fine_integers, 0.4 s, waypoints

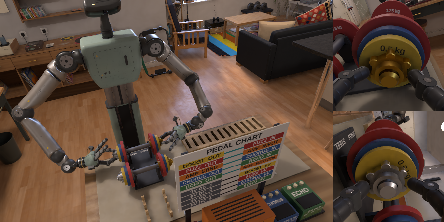R 402 -137 98, 10 99 3, 9 -4 100, 46, tips 0 -33 145, 23 103 129, 0 31 147, -23 103 129. L 405 142 99, 9 -98 -16, -93 -3 -37, 47, tips 0 33 145, 23 -102 130, 0 -31 147, -23 -100 132. Base. Camera 1319 -76 980, -78 22 -59, 33 94 -8
40184,-13690,9792,2072,21755,22550,4611,0,-3277,14476,2303,10257,12890,0,3104,14657,-2303,10279,12898,40456,14170,9923,11852,-15917,14419,4676,0,3323,14534,2303,-10213,12967,0,-3123,14680,-2303,-9996,13156,0,0,0

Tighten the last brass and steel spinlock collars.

40158,-13676,9810,2074,21754,22549,4218,0,-2977,14476,2303,10229,12847,0,2804,14657,-2303,10274,12863,40478,13999,9901,11913,-15893,14367,4152,0,2923,14534,2303,-10214,12998,0,-2723,14680,-2303,-10276,12901,-16,-4,1
